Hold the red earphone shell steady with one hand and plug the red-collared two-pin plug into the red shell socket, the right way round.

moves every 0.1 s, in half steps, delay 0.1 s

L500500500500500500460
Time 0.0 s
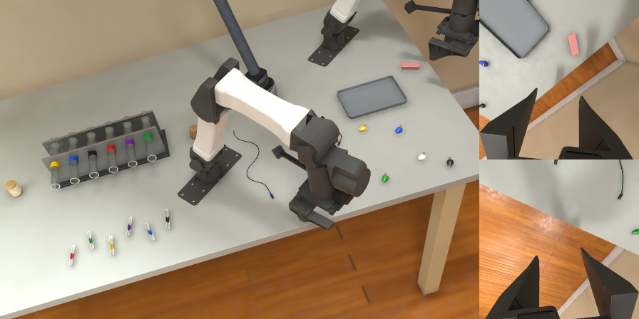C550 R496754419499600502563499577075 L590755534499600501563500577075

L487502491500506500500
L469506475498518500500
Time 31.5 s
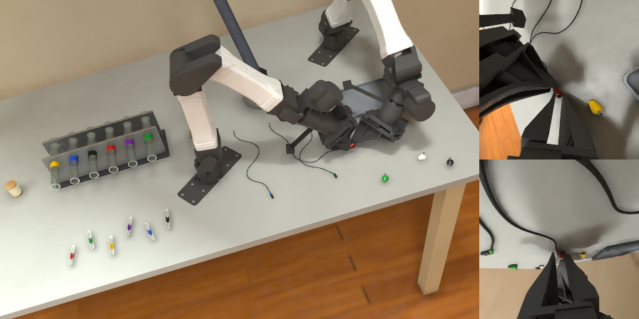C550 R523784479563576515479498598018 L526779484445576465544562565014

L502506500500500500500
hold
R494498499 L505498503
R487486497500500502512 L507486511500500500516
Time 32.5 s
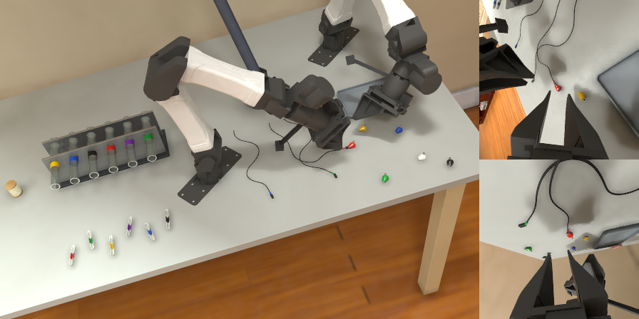C550 R516768470563576514480498598030 L530762495446576465544562565030

R484470477 L502474524
R491484490
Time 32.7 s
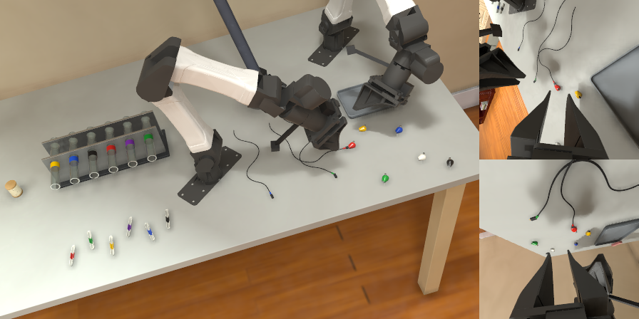C550 R514765467562577515480498598030 L531759497446576465544561565030

hold
hold
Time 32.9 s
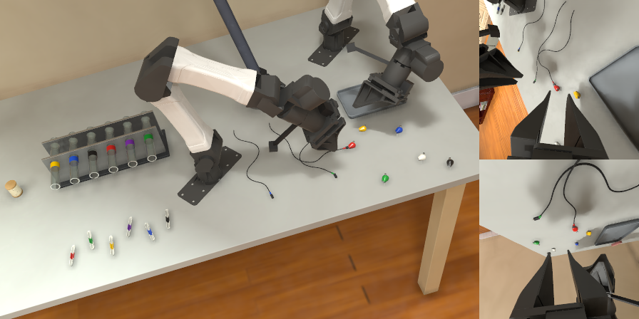C550 R513765467562577515480498598030 L531759497446576466544561566030

hold
hold
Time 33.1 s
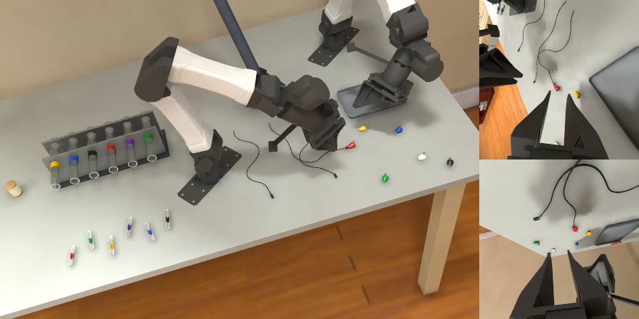C550 R513765467562577515480498598030 L531759497446576466544561566030

hold
hold
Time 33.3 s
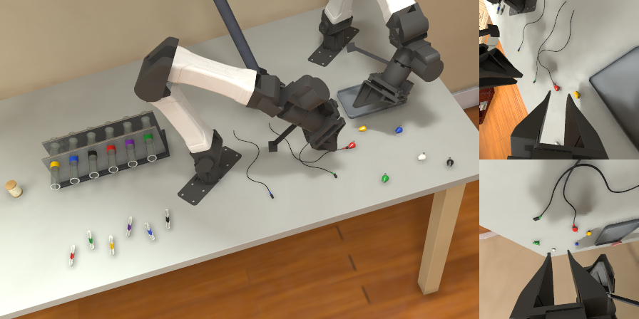C550 R513765467562577515480498598030 L531759497446576466544561566030

hold
hold
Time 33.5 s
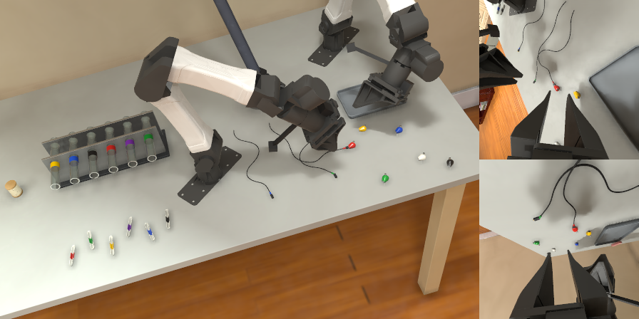C550 R513765467562577515480498598030 L531759497446576466544561566030

hold
hold
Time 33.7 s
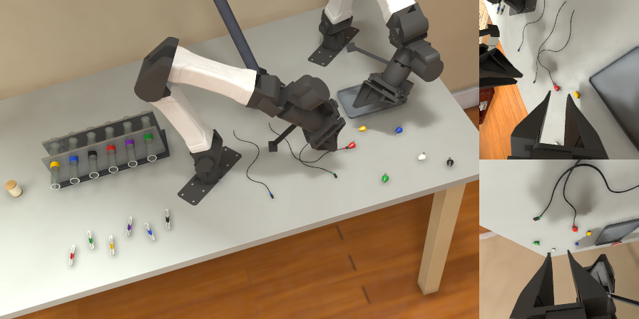C550 R513765467562577515480498598030 L531759497446576466544561566030

done
